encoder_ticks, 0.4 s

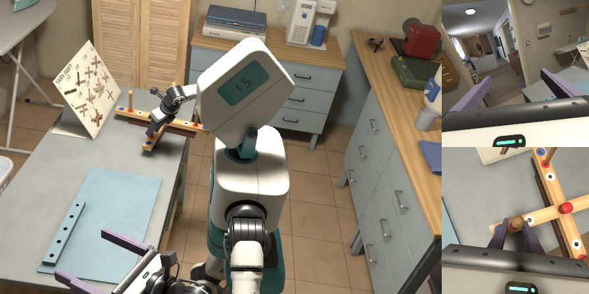R joints 88 97 -86 129 -113 82 70, 385 -477 93, 35 -26 -90, -60 -80 0, 36. L joints -5 56 64 123 -77 69 -16, 417 404 406, 90 -43 -7, -44 -89 -10, 128. Torso joints 353. Base. Camera 223 953 1151, -7 -79 -61, -99 -1 13
3048,3155,1068,3521,761,2982,2849,36,1987,2687,2774,3451,1168,2830,1870,128,353,0,0,2048

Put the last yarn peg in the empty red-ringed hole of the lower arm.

3069,3168,1105,3556,797,3032,2854,36,1987,2686,2774,3451,1168,2831,1870,128,353,0,0,2048
